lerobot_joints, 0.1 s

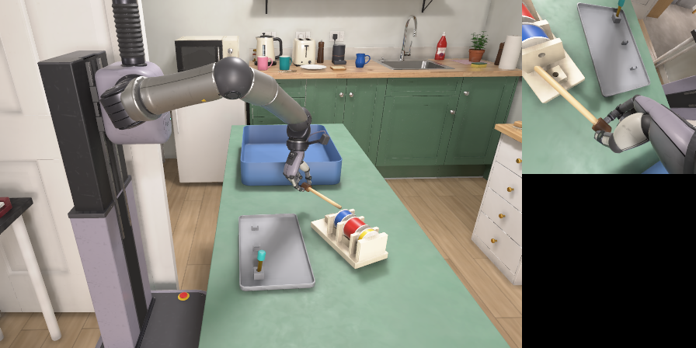R joints 110 18 46 86 112 64 25, 531 -68 80, 50 18 -85, -72 -46 -52, 7, tips 13 26 104, 13 54 105, 5 38 53, -8 35 47. Torso joints 781. Base. Camera 385 -1049 583, 1 90 -43, 100 -2 -1
{"j1.pos": 110.3, "j2.pos": 18.2, "j3.pos": 46.0, "j4.pos": 86.2, "j5.pos": 112.5, "j6.pos": 63.9, "j7.pos": 25.2, "grip.pos": 9, "thumb_x.pos": 12.6, "thumb_y.pos": 26.1, "thumb_z.pos": 103.9, "index_x.pos": 12.7, "index_y.pos": 53.6, "index_z.pos": 104.7, "middle_x.pos": 5.4, "middle_y.pos": 37.6, "middle_z.pos": 53.2, "ring_x.pos": -8.3, "ring_y.pos": 35.2, "ring_z.pos": 47.0, "t1.pos": 781.2, "forward.pos": 0.0, "left.pos": 0.0, "turn_left.pos": 0.0}

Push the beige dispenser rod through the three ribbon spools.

{"j1.pos": 107.7, "j2.pos": 15.6, "j3.pos": 45.7, "j4.pos": 80.7, "j5.pos": 114.8, "j6.pos": 65.5, "j7.pos": 30.2, "grip.pos": 0, "thumb_x.pos": 15.9, "thumb_y.pos": 51.5, "thumb_z.pos": 92.9, "index_x.pos": 17.9, "index_y.pos": 28.7, "index_z.pos": 93.8, "middle_x.pos": 5.4, "middle_y.pos": 37.6, "middle_z.pos": 53.1, "ring_x.pos": -8.3, "ring_y.pos": 35.2, "ring_z.pos": 46.9, "t1.pos": 781.2, "forward.pos": -0.1, "left.pos": 0.0, "turn_left.pos": 0.0}
